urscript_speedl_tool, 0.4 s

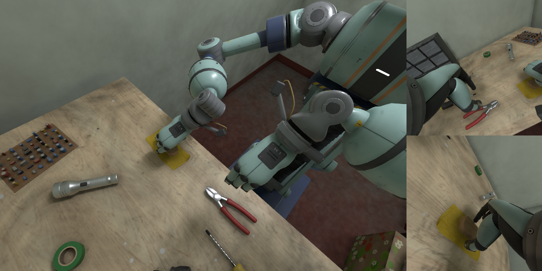R -69 548 323, -28 91 30, -74 -1 -68, 33, tips 15 13 124, 15 80 125, 6 43 73, -10 40 65. L 113 395 167, -13 98 13, 70 0 71, 18, tips 15 -24 124, 15 -70 125, 6 -44 74, -10 -40 66. Camera 583, 8 83 56, 100 -9 0

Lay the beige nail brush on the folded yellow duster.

speedl(in_tool([-0.070, -0.002, -0.106, 0.00, 0.00, 0.00]), a=5) # right
rq_move(165) # right
set_thumb([0.000, 0.000, 0.000]) # right
set_index([0.000, 0.000, 0.000]) # right
set_middle([0.000, 0.001, 0.002]) # right
set_ring([0.000, 0.000, 0.000]) # right
speedl(in_tool([0.000, 0.000, 0.000, 0.00, 0.00, 0.00]), a=5) # left
rq_move(208) # left
set_thumb([0.000, 0.000, 0.000]) # left
set_index([0.000, 0.000, 0.000]) # left
set_middle([0.000, 0.000, 0.000]) # left
set_ring([0.000, 0.000, 0.000]) # left
